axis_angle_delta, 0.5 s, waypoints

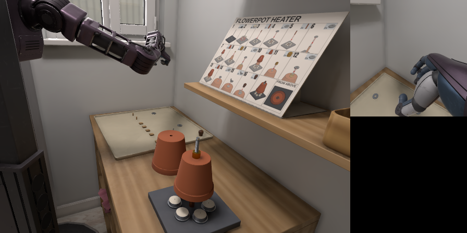R 555 -437 1141, 38 32 -87, 67 -74 2, 28, tips 13 11 91, 13 68 91, 5 36 62, -8 33 55, -18 33 50. Base. Camera -659 -603 1319, 93 5 -37, 7 -100 5

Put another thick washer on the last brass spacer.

position: 9.5 2.3 1.7; rotation: 0.04 0.03 1.00 10.8; gripper: 2.8; thumb: 0.0 0.0 0.0; index: 0.0 0.0 0.0; middle: 0.0 0.0 0.0; ring: 0.0 0.0 0.0; little: 0.0 0.0 0.0
